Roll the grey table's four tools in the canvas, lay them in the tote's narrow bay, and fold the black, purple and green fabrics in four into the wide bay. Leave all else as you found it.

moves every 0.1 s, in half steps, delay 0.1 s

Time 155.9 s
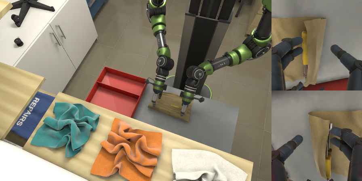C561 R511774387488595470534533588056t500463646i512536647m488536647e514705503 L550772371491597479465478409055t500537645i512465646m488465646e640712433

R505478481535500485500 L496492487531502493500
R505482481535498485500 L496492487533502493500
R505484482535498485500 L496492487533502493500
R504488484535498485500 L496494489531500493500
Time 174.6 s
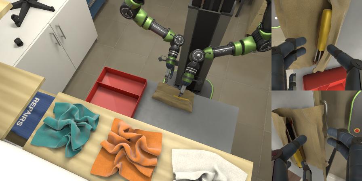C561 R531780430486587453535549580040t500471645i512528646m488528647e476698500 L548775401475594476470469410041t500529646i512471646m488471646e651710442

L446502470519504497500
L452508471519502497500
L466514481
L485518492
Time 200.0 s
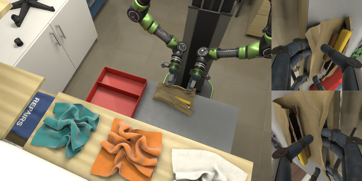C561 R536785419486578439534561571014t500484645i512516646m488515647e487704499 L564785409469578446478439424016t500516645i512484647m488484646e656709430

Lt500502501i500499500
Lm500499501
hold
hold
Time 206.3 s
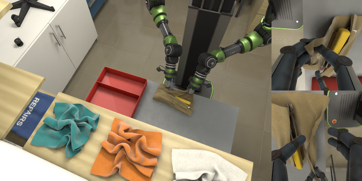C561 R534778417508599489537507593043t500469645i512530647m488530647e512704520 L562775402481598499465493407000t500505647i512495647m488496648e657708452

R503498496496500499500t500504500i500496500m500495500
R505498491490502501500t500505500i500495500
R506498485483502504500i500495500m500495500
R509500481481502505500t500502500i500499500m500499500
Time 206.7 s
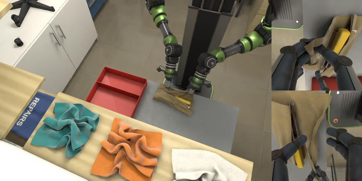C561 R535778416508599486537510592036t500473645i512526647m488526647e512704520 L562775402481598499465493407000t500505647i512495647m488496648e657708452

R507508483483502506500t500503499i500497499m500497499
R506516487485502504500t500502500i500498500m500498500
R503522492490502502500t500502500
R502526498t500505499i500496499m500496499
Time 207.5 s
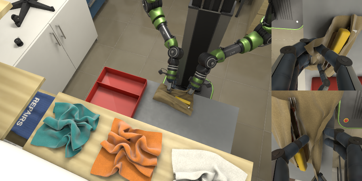C561 R536784412504596473538523590029t500476645i512523647m488522646e507704517 L562775402481598499465493407000t500505647i512495647m488496648e657708452

R500510500t500505500i500493499m500495500
R500506500504500499500t500506500m500494500
R500504500507500497500t500503500i500498500m500498500
R500502500507500497500t500504499i500497499m500497499
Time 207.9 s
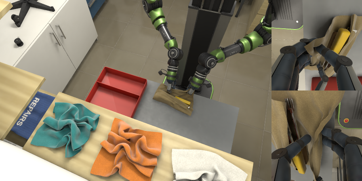C561 R536786412504596474538522590019t500481646i512517647m488518647e508705516 L562775402481598499465493407000t500505647i512495647m488496648e657708452

R502502500507498497500t500507497i500494498m500494498
R502502500507498497500t500509497i500492498m500492498
R500502500506498499500m500494498
R500500500504500499500m500496499
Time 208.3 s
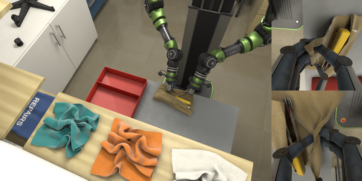C561 R536787412506597478538518591006t500488643i512511645m488512645e510705516 L562775402481598499465493407000t500505647i512495647m488496648e657708452

R500500500t500503499i500497499m500497499
R500500500502500498500t500503499
Ri500498500m500497500
R500500500504500499500
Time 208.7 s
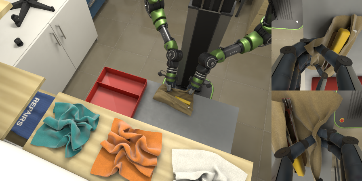C561 R536787412507598480538516591000t500491643i512508644m488509644e511705516 L562775402481598499465493407000t500505647i512495647m488496648e657708452

Rt500502500i500498500
R502500500m500498500
Rt500502500
Rt500503500i500498500
R500500500t500503499m500498499
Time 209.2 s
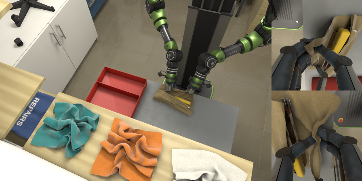C561 R536787412508598481538514591000t500493643i512507645m488507645e512706515 L562775402481598499465493407000t500505647i512495647m488496648e657708452

Ri500497499
Rt500503499m500497499
hold
Ri500497499
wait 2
R500494500504498499500 L499496496502500498500
R498488498506498499500 L495494491507500497500
R497480495508498497500 L494492483511500496500
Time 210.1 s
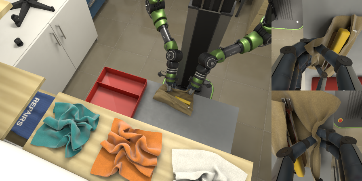C561 R536787412508598483537513592000t500493643i512507645m488506645e512706515 L561775402481598500465493407000t500505647i512495647m488496648e657708452

R497476493510500498500 L493492479515502494500
R495472491513500496500 L492492475517504494500
R496472489513498494500 L492492475517504494500
R494474487515498494500 L492492475517504494500
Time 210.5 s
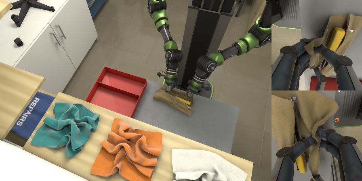C561 R535782411510599489537506593000t500493643i512507645m488506645e515706514 L560774398485598509464503407000t500505647i512495647m488496648e650710452

R492476483517496494500 L492494475517504494500
R491478480519496493500 L492494473519504495500
R489480478519496493500 L492496473519504495500
R489482476521496493500 L492500473519504495500
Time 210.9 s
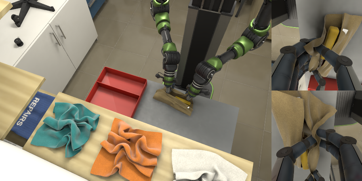C561 R534778408515599500535495593000t500493643i512507645m488506645e519708510 L559773394489597521462515409000t500505647i512495647m488496648e642712450

R490484474523496493500 L492502473519504495500
R490488474523496493500 L492506473521504495500
R488492474523498493500 L492506473521504495500
R488496474523498493500 L492508475519504495500
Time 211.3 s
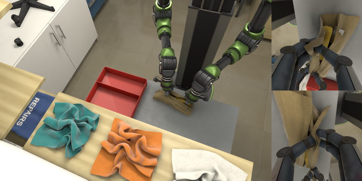C561 R532776404519597514533481593000t500493643i512507645m488506645e523711500 L557773389492594533460527412000t500505647i512495647m488496648e633713445

R490498474525498494500 L491508476517504494500
R489500476525496496500 L491512476517504494500
R491500476523496495500 L493512479517504494500
R492502483519498497500 L494512483515502494500
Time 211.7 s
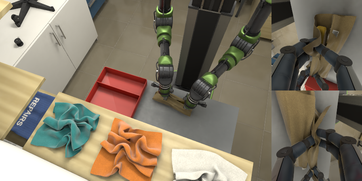C561 R530776399522593528530466589000t500493643i512507645m488506645e524713487 L555775384497590543459538417000t500505647i512495647m488496648e626714438

R494500487514500498500t500504499 L498508488511502496500
R497500493508500499500 L499504494
Ri500496499m500497499
hold
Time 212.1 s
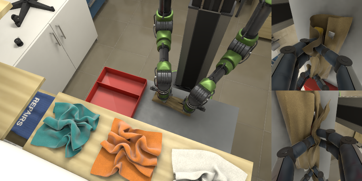C561 R529776397524590536529458586000t500493644i512507645m488506645e524714479 L554777382499587549459545420000t500505647i512495647m488496648e621713432

hold
Rt500504498
hold
hold
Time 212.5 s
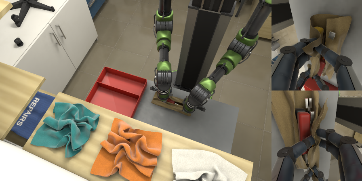C561 R529776397524590536529458586000t500493644i512507645m488506645e524714478 L555777382499587549459544420000t500505647i512495647m488496648e621713432

hold
hold
R501498504490500502500t500502499i500497499m500498499
R501496506481502505500t500494501i500505501m500506501
R503494508475502508500t500486502i500513501m500514501
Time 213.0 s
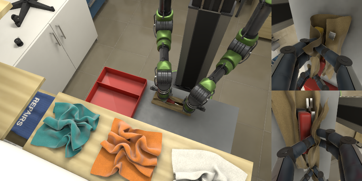C561 R529776397523591533529461587000t500493644i512507645m488506645e524714479 L555777382499587549459544420000t500505647i512495647m488496648e621713432

R503494508474502510500t500484502i500516501m500516501
R503496508474502510500m500512501
R501496508474504510500
R501496508472504510500
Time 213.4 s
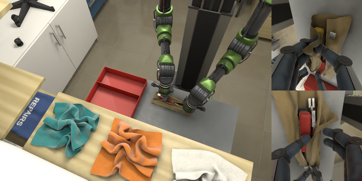C561 R529776398518597518533477592027t500478646i512521646m488521646e524713489 L555777382499587549459544420000t500505647i512495647m488496648e621713432

R501496508473502508500t500499500
R499498508479502507500
R495500507483502508500
R491504509484502510500
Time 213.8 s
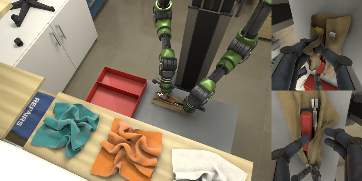C561 R528775399512599504535492593029t500476646i512523646m488523647e523712498 L555777382499587549459544420000t500505647i512495647m488496648e621713432

R488506510482502510500
R486504512480502511500
R484506514478502511500
R480506513478502511500
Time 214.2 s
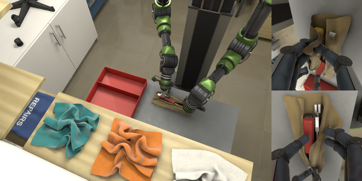C561 R526776400506600493537505593029t500476646i512523646m488523647e522710505 L555777382499587549459544420000t500505647i512495647m488496648e621713432

R478506513480502511500
R476506515482502510500
R476504515484500510500
R473504516485500508500
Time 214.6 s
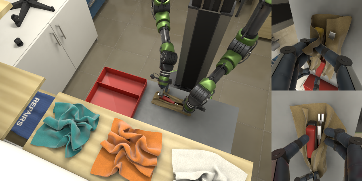C561 R522777402500598481537518591029t500476646i512523646m488523647e521708512 L555777382499587549459544420000t500505647i512495647m488496648e621713432

R476504515487500508500
R480504513489502506500
R486502510491500505500
hold
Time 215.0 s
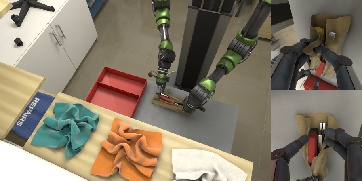C561 R517778404495596474536526590029t500476646i512523646m488523647e522706517 L555777382499587549459544420000t500505647i512495647m488496648e621713432

R497500504
R500500502
hold
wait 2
R505498507
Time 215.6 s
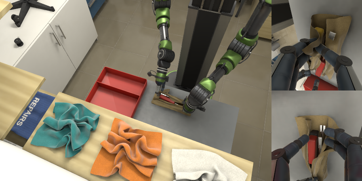C561 R517778404495596472536528589029t500476646i512523646m488523647e523705518 L555777382499587549459544420000t500505647i512495647m488496648e621713432

R512498512498502500500
R519498521494502499500
R524498526492500501500
R528498530492500501500
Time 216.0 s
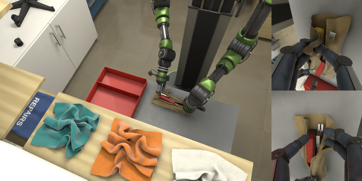C561 R518778406495596471536529589029t500476646i512523646m488523647e521704520 L555777382499587549459544420000t500505647i512495647m488496648e621713432

R530498531494500501500
R530498531494500499500
R528498530494500499500
R528498530492500499500
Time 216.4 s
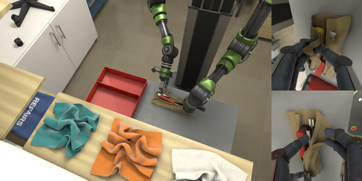C561 R523778411494594467536533587029t500476646i512523646m488523647e513702523 L555777382499587549459544420000t500505647i512495647m488496648e621713432

R528496528492500501500
R525498524
R518498517496500501500
R511498510
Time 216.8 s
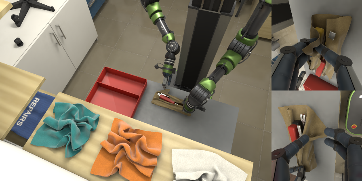C561 R528778416494593463536537586029t500476646i512523646m488523647e503700523 L555777382499587549459544420000t500505647i512495647m488496648e621713432

hold
hold
R502500502
hold
hold
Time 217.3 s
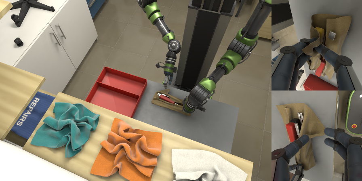C561 R529777417494592462536538585029t500476646i512523646m488523647e500700522 L555777382499587549459544420000t500505647i512495647m488496648e621713432

R502498500502508498500t500496500i500504500m500504500
R504498499507518497500t500493500i500507500m500507500
R505496495509528495500m500507500
R507496493513534496500
R505494493515540496500
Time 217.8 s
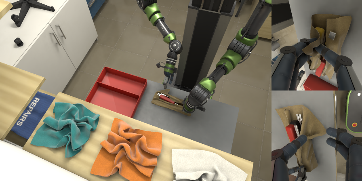C561 R529777417492593465544534583040t500471646i512528647m488528647e500701520 L554777382499587549459544420000t500505647i512495647m488496648e621713432

R507494493515542494500
R507494493515542494500
R507496493515540494500
R507496493515540494500
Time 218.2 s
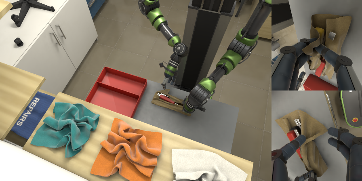C561 R530777415489596476565526572044t500469646i512530647m488530647e503705512 L555777382499587549459544420000t500505647i512495647m488496648e621713432

R505498493515542494500
R503500492513542494500
R503500490511542494500
R503502490509542493500
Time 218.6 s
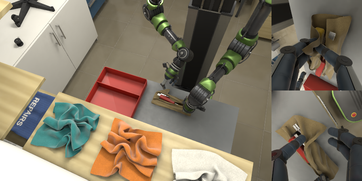C561 R531777414488598487582517555044t500469646i512530647m488530647e510709505 L555777382499587549459544420000t500505647i512495647m488496648e621713432

R504502488507544493500
R503506490507544493500
R504508488505544491500
R502508488503542490500
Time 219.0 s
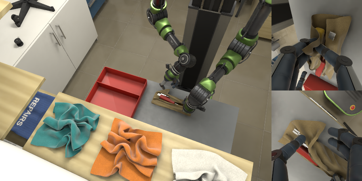C561 R531777412491599495594511532044t500469646i512530647m488530647e515712497 L555777382499587549459544420000t500505647i512495647m488496648e621713432

R502510488501542492500
R501510490501542492500
R501514490501542492500
R501522490503540492500
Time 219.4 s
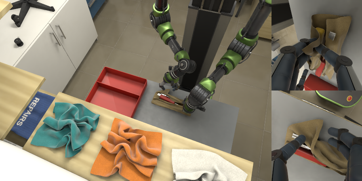C561 R531779410495600498600505506044t500469646i512530647m488530647e519713491 L555777382499587549459544420000t500505647i512495647m488496648e621713432

R501530490503534492500
R501532494501522496500
R500528498500510498500
R500518502
